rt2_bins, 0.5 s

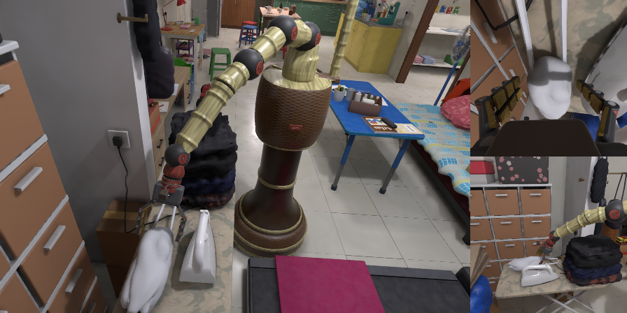R 772 -526 813, 45 -18 -88, 5 98 -17, 116. Camera 1399 -308 1585, -82 2 -57, -3 100 7

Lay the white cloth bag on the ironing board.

0 118 134 203 128 127 129 0
